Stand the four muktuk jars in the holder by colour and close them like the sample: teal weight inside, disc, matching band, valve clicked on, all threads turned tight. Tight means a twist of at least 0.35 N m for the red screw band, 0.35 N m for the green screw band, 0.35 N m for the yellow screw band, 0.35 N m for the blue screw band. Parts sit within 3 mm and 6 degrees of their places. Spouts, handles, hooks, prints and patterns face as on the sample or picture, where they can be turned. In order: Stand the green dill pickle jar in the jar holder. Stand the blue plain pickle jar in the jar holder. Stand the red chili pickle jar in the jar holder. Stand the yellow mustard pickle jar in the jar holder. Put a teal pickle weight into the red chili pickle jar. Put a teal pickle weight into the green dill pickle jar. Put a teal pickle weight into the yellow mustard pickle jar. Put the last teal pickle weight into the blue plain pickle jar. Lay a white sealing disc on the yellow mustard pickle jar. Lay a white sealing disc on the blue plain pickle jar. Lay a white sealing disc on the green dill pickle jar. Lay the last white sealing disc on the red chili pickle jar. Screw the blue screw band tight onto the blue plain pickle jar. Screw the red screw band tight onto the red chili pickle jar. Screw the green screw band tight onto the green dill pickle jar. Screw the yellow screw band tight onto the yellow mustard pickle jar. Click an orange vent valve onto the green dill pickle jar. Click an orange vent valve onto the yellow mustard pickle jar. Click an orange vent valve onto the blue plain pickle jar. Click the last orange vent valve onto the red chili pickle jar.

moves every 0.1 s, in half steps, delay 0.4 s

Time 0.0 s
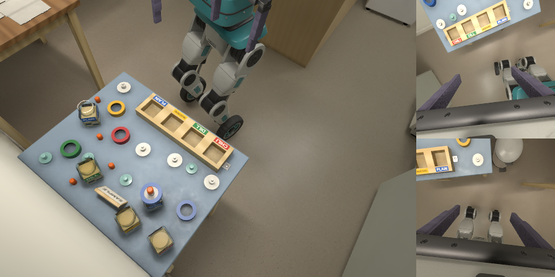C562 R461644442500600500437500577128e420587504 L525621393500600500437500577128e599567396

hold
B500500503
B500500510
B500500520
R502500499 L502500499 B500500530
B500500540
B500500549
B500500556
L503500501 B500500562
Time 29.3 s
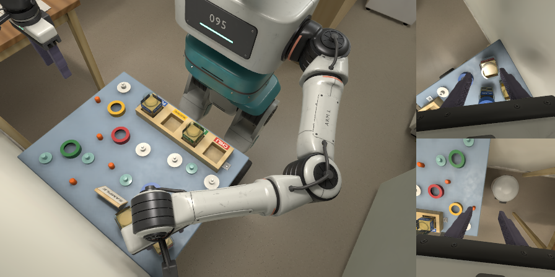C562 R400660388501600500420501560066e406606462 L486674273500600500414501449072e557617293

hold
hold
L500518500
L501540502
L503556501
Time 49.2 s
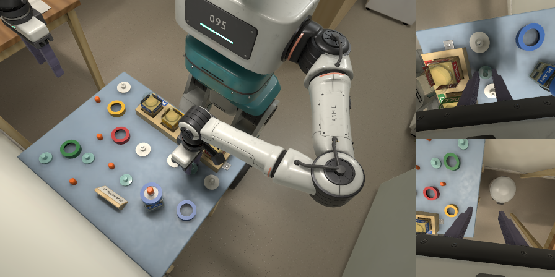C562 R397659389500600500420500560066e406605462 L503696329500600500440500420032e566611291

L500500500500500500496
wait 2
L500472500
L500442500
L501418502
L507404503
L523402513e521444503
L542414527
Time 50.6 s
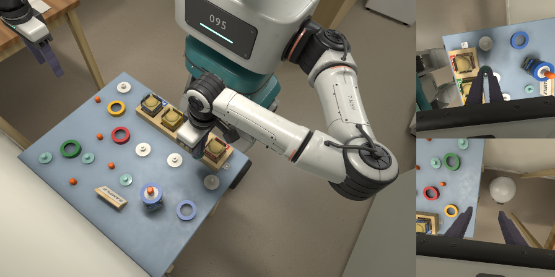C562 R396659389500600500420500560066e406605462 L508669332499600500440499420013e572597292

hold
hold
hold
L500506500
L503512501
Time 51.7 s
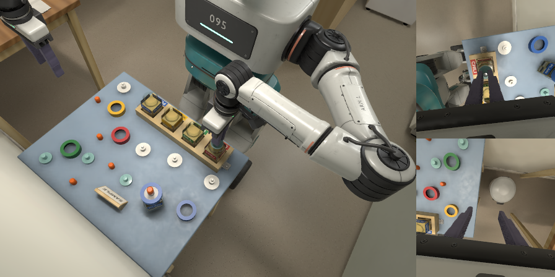C562 R397659389500600500420500560066e406605462 L521672340500600500440500420013e578599291

L500504500
L500502500
hold
hold
L500500500500500500519
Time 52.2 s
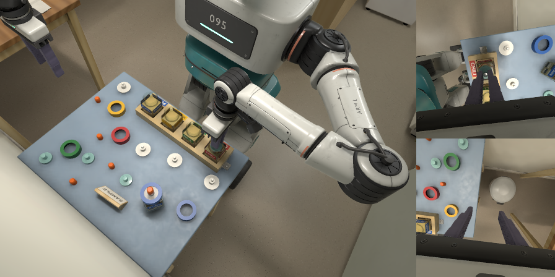C562 R397659389500600500420500560066e406605462 L521676340500600500440500420013e577601291

hold
hold
hold
hold
hold
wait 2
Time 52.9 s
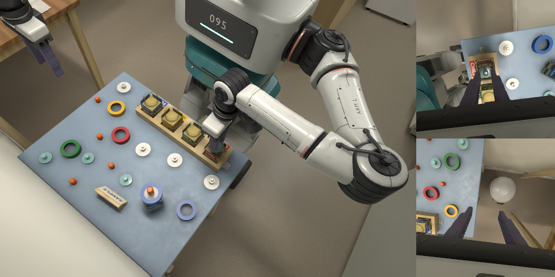C562 R397659389500600500420500560066e406605462 L521677340500600500440500420032e577602291

R514508481500500500466 L506480487e517484503
R530516461 L512462471e539476505
R545522444 L523462444e572486508
R554528433 L533470423e594498512
R558530428 L538478413
R557530427 L539482410
R557530427 L540484409
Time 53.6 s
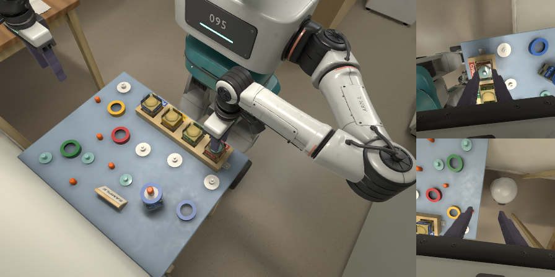C562 R400661385500600500420500560066e406605459 L522672337500600500440500420032e582599291

R557530427 L539486407
R557530427 L538486408
R558530428e512502420 L539486410
R558530428 L539486410
R557530427 L540484409
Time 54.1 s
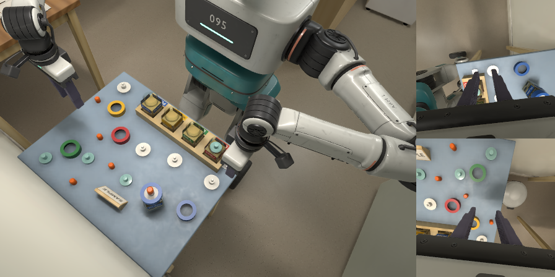C562 R415669365500600501420500560040e403606439 L532666314499600501440500420032e606601296

R557532427 L539486410
R557530427 L535488415e509494506
R557530427 L527490432
R556530429 L520490454
R555530430 L511496476
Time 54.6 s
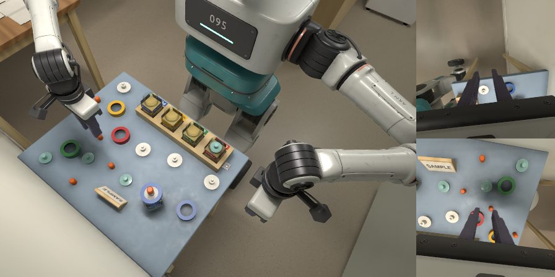C562 R431678345500600501420500560032e407608416 L543662289499600501440500420032e617603302

R553532434
R539530450
R525526469
R512516485
hold
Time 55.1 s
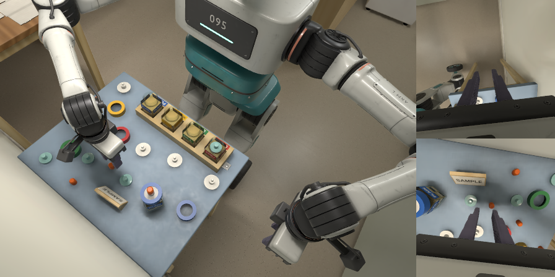C562 R447686325500600501420500560032e419613394 L550659273500600501440500420032e618603303

hold
hold
R500510500
R500518500
R500520500
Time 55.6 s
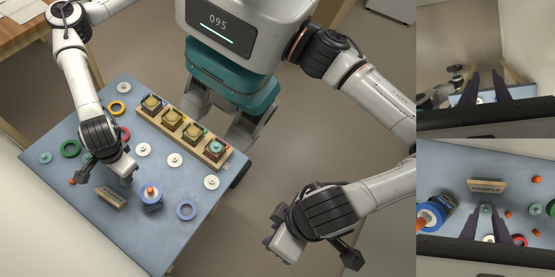C562 R453692317500600500420500560032e426616386 L550659273500600500440500420032e618603303

R500516500
R500510500
hold
hold
R500500500500500500478
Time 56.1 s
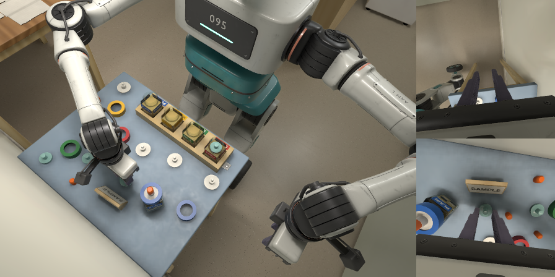C562 R453695317500600500420500560032e426618387 L550659273500600500440500420032e618603303

hold
hold
hold
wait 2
R500500500500500500496
R500500500500500500496
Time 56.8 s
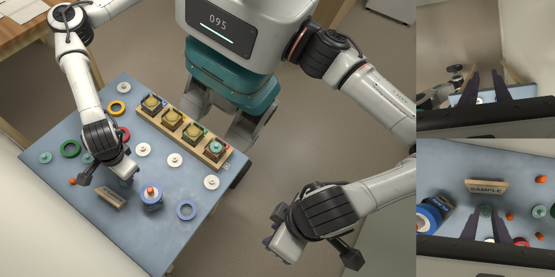C562 R453696317500600500420500560019e426618387 L550659273500600500440500420032e618603303

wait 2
R505476504
R513454508
R531442522
R550442536
R561450546
R569460550
R573466553
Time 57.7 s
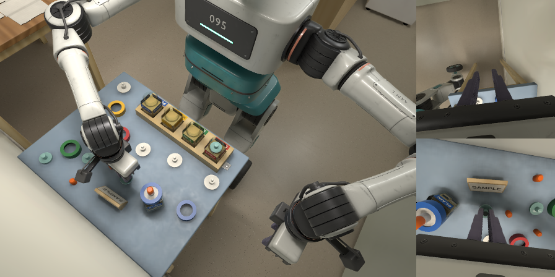C562 R454691318500600500420500560013e425616387 L550659273500600500440500420032e618603302

R573466553
R573468553
R573468553
R573466553
R575468551
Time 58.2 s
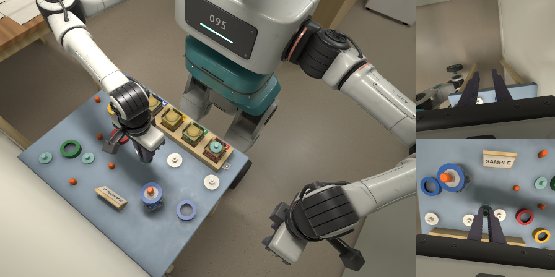C562 R471678330499600499420500560013e424609388 L550659273500600500440500420032e618603303

R572476551
R568484549e528482477
R549502535
R529518522
R512518511
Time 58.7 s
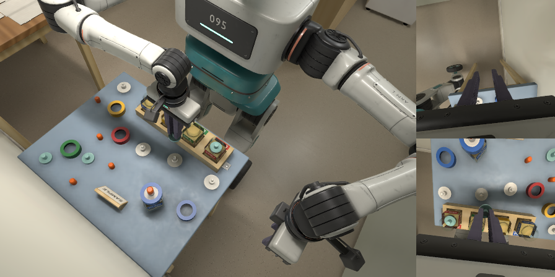C562 R492669345500600499420500560013e428604384 L550659273500600500440500420032e618603302

R504506502
hold
hold
R502504499
R502510499
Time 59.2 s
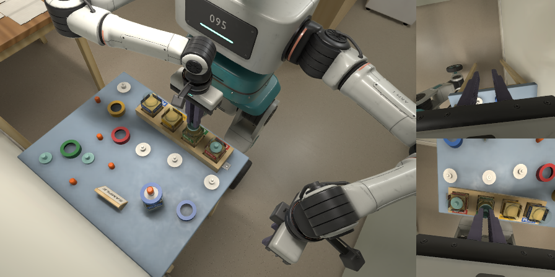C562 R503670353500600500420500560013e433603380 L550659273500600500440500420032e618603302

R502516499
R502518499
R500520500
R500520500
R500516500
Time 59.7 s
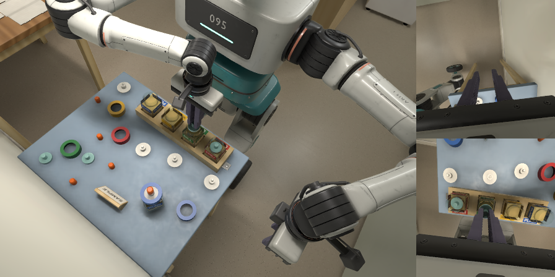C562 R503671353500600500420500560013e433604380 L550659273500600500440500420032e618603303

R500510500
hold
hold
hold
R500500500500500500519
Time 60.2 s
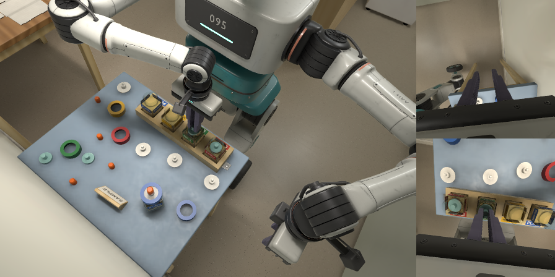C562 R504676353500600500420500560013e433607379 L550659273500600500440500420032e618603302

hold
hold
hold
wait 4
R483486497500512500500
R461474492500522500500
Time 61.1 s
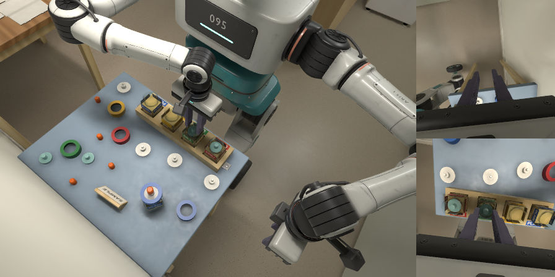C562 R504677353500600500420500560032e433607380 L550659273500600500440500420032e618603303

R435484485500526500500
R415502480500530500500
R404516477500532500500
R402522478500530500500
R405522479500530500500
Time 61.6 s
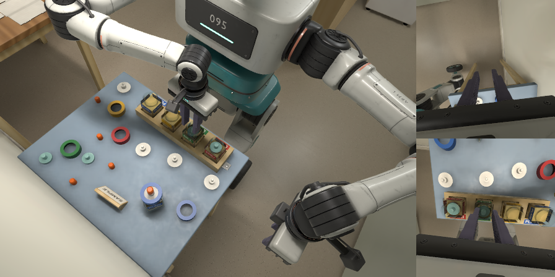C562 R500674352500600500425500566032e431605382 L550659273500600500440500420032e618603302

R406522478501532502500
R404522477499532503500
R404522477498530501500
R405522479500530500500
R404522477501530502500
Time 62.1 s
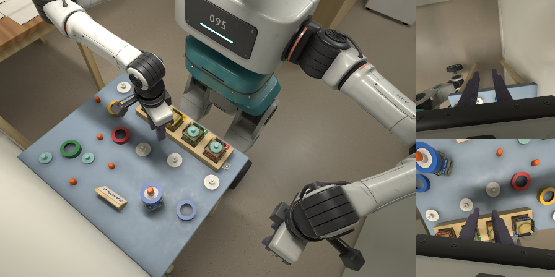C562 R474677346501600500447500585032e417608396 L550659273500600500440500420032e618603303

R404520477499530503500
R405520479498532501500
R407524479498532501500
R415526480498530501500
R434524484498530501500
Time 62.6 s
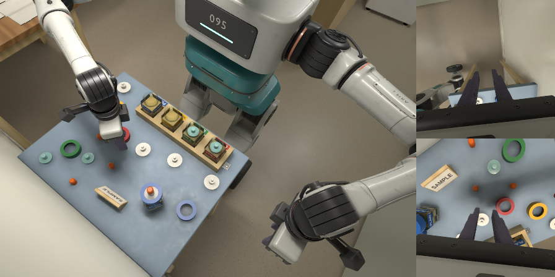C562 R448683340500600501475499597032e412611406 L550659273500600500440500420032e618603303

R457522490501528502500
R480514494501518502500
R493504497498506501500
hold
R500500500
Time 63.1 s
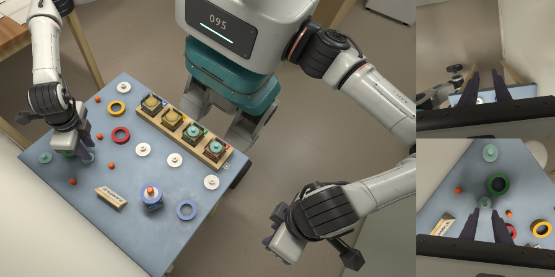C562 R424690335501600500504500600032e410615409 L550659273500600500440500420032e618603303

R500502500
R501510502
R501518502
R500520500
R502516499
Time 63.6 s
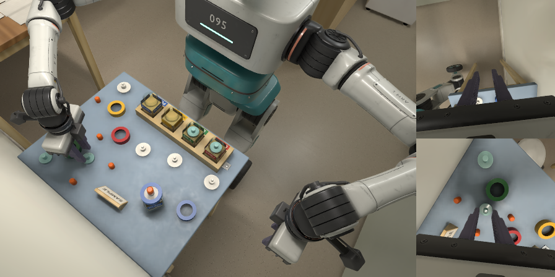C562 R421692334500600500512500599032e411615408 L550659273500600500440500420032e618603303

R500508500
R500502500
R500500500500500500478
hold
hold
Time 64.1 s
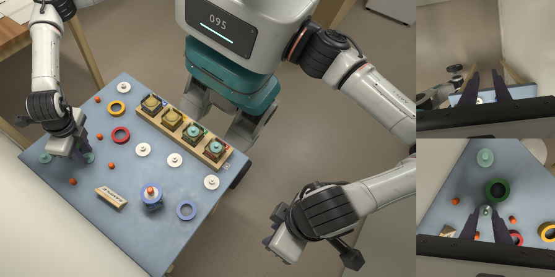C562 R421696334500600500512500599032e411617408 L550659273500600500440500420032e618603303

hold
R500500500500500500496
hold
hold
R512478507
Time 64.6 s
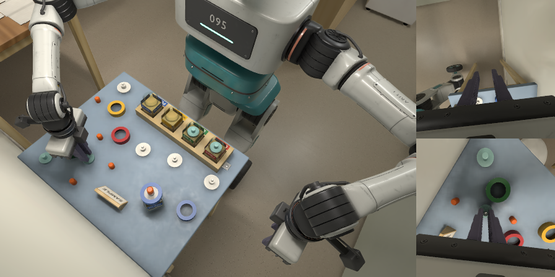C562 R421696334500600500512500599012e411617408 L550659273500600500440500420032e618603303

R526454514e492472513
R550446525
R572450536
R584456540
R589462544
R589464544
R589466544
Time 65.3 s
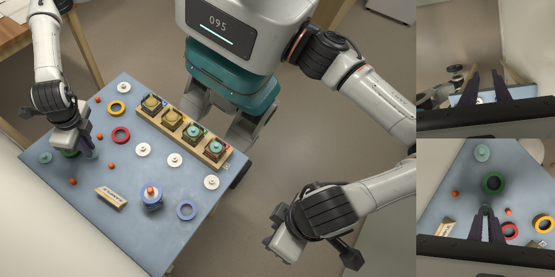C562 R427688337500600499512501599012e410613410 L550660273500600500440500420032e618603302

R589466544
R589466544
R589464544
R586466544
R588470543e525474457
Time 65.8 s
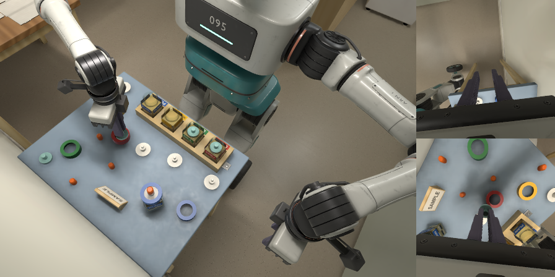C562 R451677349499600499512501599012e409608411 L550659273500600500440500420032e618603302

R584480540e528472455
R563500530e525492462
R539518520e515510476
R518516510
hold
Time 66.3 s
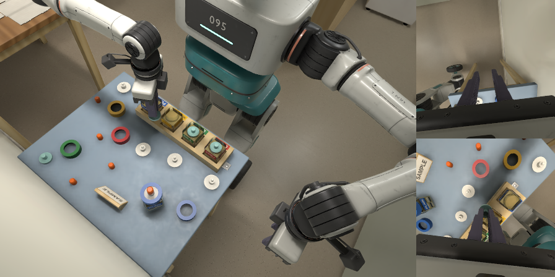C562 R476668361499600500512501599012e413602403 L550659273500600500440500420032e618603302

hold
hold
hold
hold
R500504500
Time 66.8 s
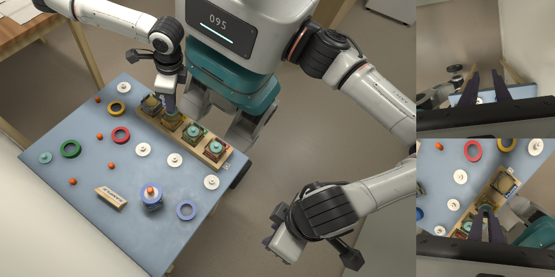C562 R486670366500600500512500599012e417602397 L550659273500600500440500420032e618603303

R500510500
R500514500
R500516500
R500520500
R500520500
R500516500
R500510500
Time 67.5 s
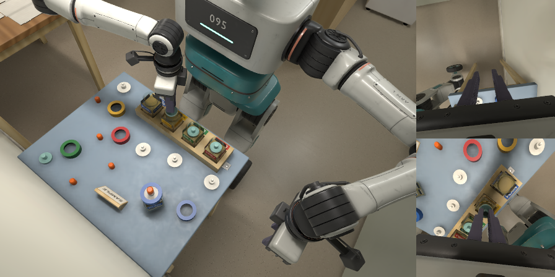C562 R485672366500600500512500599012e417603397 L550659273500600500440500420032e618602302

R500506500
hold
hold
hold
R500500500500500500520
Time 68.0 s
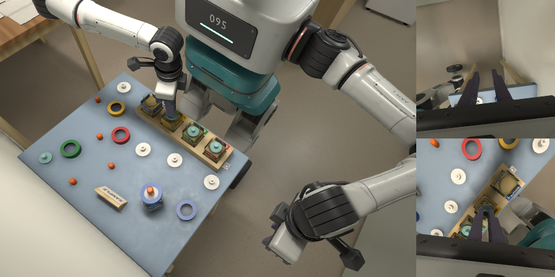C562 R486676366500600500512500599012e417606397 L550659273500600500440500420032e618602303

hold
hold
hold
hold
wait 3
R481484493501496502500
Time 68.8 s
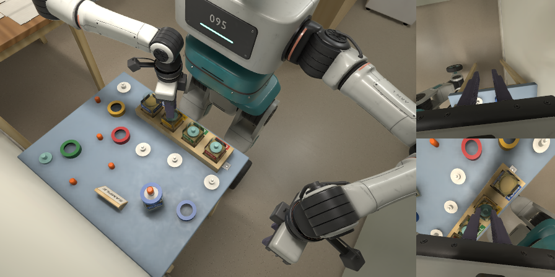C562 R486677366500600500512500599032e417606397 L550659273500600500440500420032e618602303

R460472486499490503500
R432482477499486503500
R412502472501486504500
R401514467501486504500
R400518465501486504500
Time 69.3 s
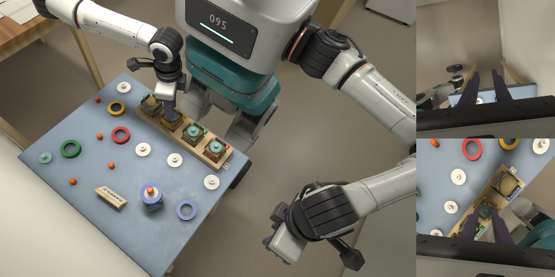C562 R484675366500600500511500599032e416605398 L550659273500600500440500420032e618602303

R401520467499484506500
R401520467499484506500
R401518467499486506500e490502528
R402518464499486506500e493502519
R402518464499484506500e496502512
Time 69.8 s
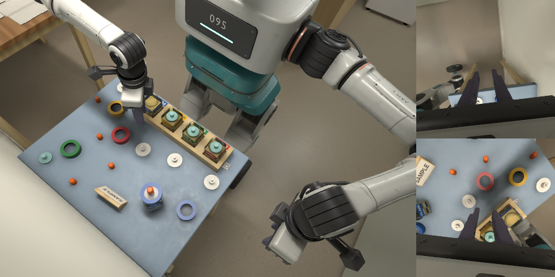C562 R461675358497600500498500600032e410606411 L550659273500600500440500420032e618603303

R400518465499484506500
R401520467499484506500
R403520466498484504500
R402520464496486505500
R402518464497486507500
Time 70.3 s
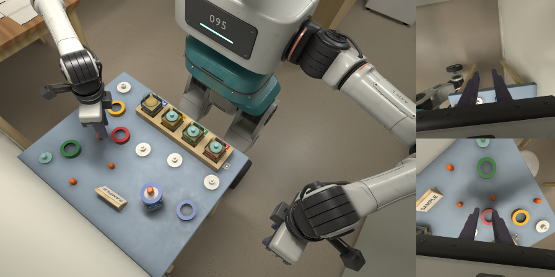C562 R433681348493600499483500599032e407608417 L550659273500600500440500420032e618603303

R405520465499484506500
R411522467498484504500
R432524473498488504500
R456522481498492504500
R479514490
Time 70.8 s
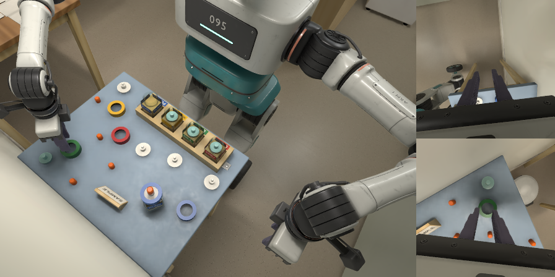C562 R406686339489599497470500595032e407611416 L550659273500600500440500420032e618603303

R495504496
hold
hold
hold
hold
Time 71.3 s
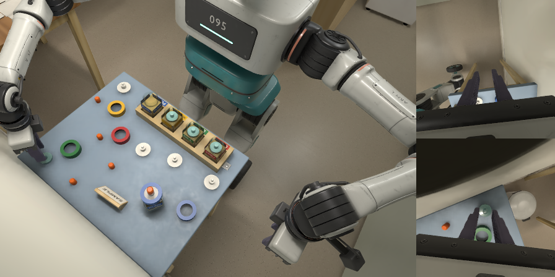C562 R389692334488599495461500592032e410614410 L550659273500600500440500420032e618603303

R500510500
R500518500
R502520499
R502516499
R500510500
hold
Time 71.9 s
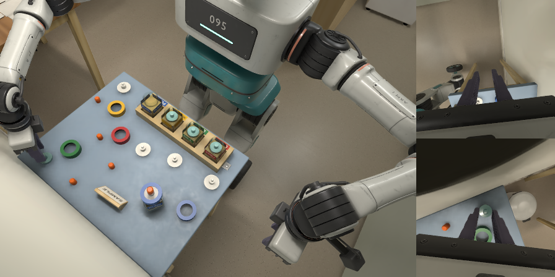C562 R389692333487599494461500592032e410614410 L550659273500600500440500420032e618603302

hold
R500500500500500500477
hold
hold
hold
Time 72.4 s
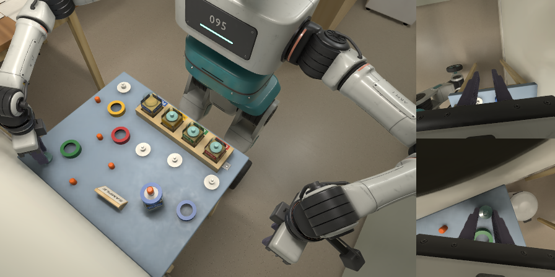C562 R389696333487599495461500592032e410616410 L550659273500600500440500420032e618603302

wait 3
R500498500500500500496
hold
hold
R500500500
R501496502
R508476504500502500500
R517454511500504500500
R540444524500506500500
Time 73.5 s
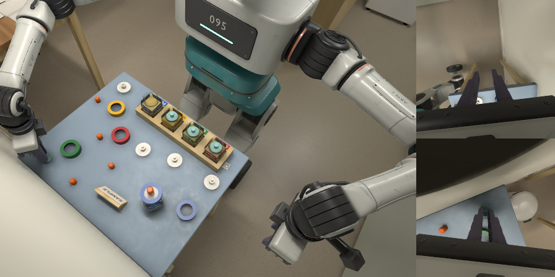C562 R389696333487599495461500592013e410616410 L550659273500600500440500420032e618603302

R562448536500506500500
R576458546502506499500
R583470550501506497500
R586476551502508499500e492482532
R586476551502508499500e495480522
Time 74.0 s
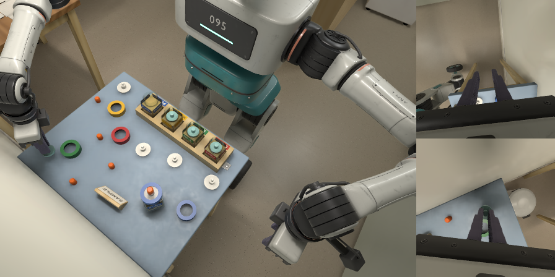C562 R396686337486599494464500593013e408612414 L550659273500600500440500420032e618603302

R586476551503506498500 L502500499
R587478553502506496500
R586476551501506497500
R586476551502506499500
R586476551502506499500
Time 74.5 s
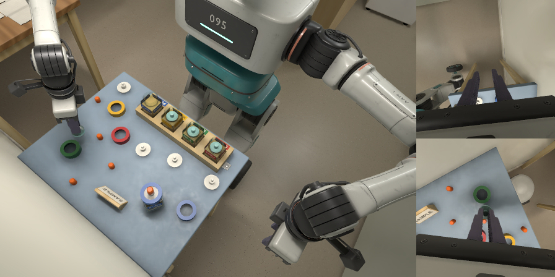C562 R419678350486599495470501595013e405606424 L550659273500600500440500420032e618602302

R588476550502508499500
R586476551502508499500e508478476
R586478551502506499500e509474470
R586484551502506499500
R581492547502506499500
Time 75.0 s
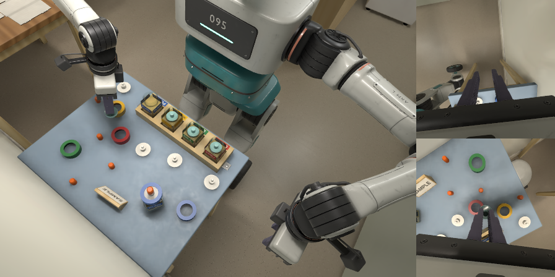C562 R442671364486599496475501597013e405603426 L550659272500600500440500420032e618603303

R561508534
R537522519
R515518509
R505506504
hold
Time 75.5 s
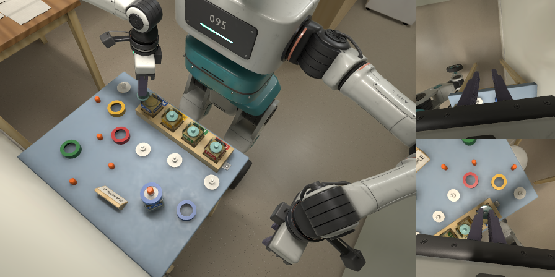C562 R465667378485599496481501598013e408598417 L550659272500600500440500420032e618603303

hold
R502504499
R502510499
R502514499
R500516500
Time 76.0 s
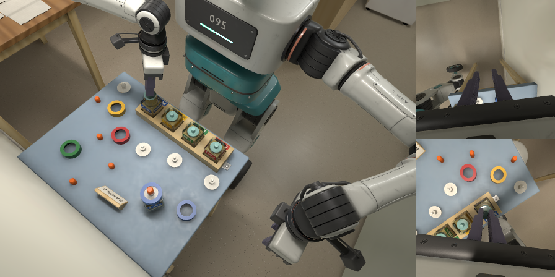C562 R468670379486599497481500598013e409599413 L550659273500600500440500420032e618603303

R501518502
R500518500
R500514500
R500510500
R500506500
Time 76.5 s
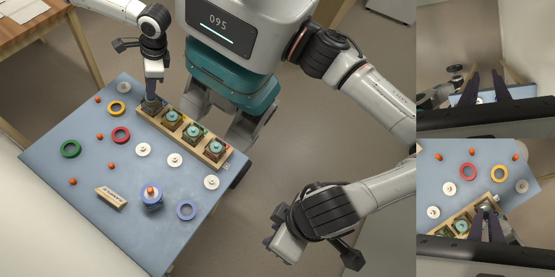C562 R468673379486599497481500598013e409601412 L550659272500600500440500420032e618603303

hold
hold
R500500500500500500519
hold
hold
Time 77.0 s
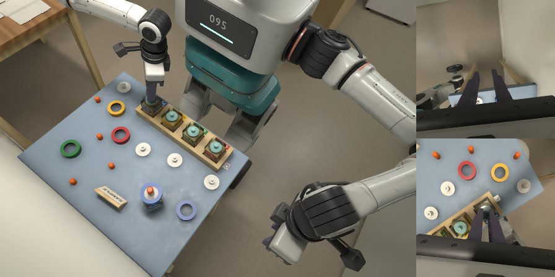C562 R468676379486599497481500598013e409603412 L550659272500600500440500420032e618603303

hold
hold
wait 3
R498484487501500497504
R496472469501500494500
R493480445501500494500
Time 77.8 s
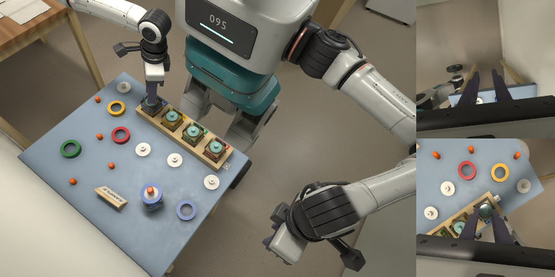C562 R468676379486599497481500598032e409603412 L550659272500600500440500420032e618603303

R488494424501500494500
R487506415501500494500e513504470
R488514412501500494500e516506466
R487526415499500496500
R489536421498500494500
